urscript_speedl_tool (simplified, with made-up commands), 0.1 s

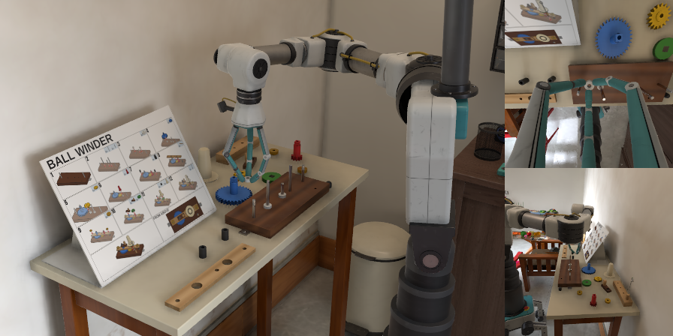R -5 754 1544, -1 100 0, 91 1 41, 16, tips 0 -14 199, 13 7 199, -12 7 199. Base. Camera 869, 0 43 90, 100 -1 0

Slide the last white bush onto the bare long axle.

speedl(in_tool([0.099, 0.223, -0.064, -0.01, 0.04, 0.44]), a=5)
rq_move(254)
set_thumb([0.000, 0.000, 0.000])
set_index([0.000, 0.000, 0.000])
set_middle([0.000, 0.000, 0.000])
set_base([0.000, 0.000, 0.00])
